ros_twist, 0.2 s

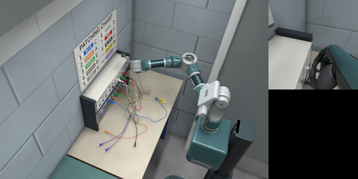R 649 -420 213, 51 -11 -85, -10 -99 7, 0, tips 18 36 107, 19 56 108, 7 45 63, -11 43 56, -22 42 51. Base. Camera 145 774 1345, 25 -65 -72, -92 -39 4

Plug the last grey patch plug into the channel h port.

twist: {linear: {x: 0.002, y: -0.001, z: -0.004}, angular: {x: 0.00, y: 0.00, z: 0.00}}
gripper: {position: 0.000}
thumb: {thumb_x: 0.000, thumb_y: 0.000, thumb_z: 0.000}
index: {index_x: 0.000, index_y: 0.000, index_z: 0.000}
middle: {middle_x: 0.000, middle_y: 0.000, middle_z: 0.000}
ring: {ring_x: 0.000, ring_y: 0.000, ring_z: 0.000}
little: {little_x: 0.000, little_y: 0.000, little_z: 0.000}
cmd_vel: {linear: {x: 0.000, y: 0.000}, angular: {z: 0.00}}
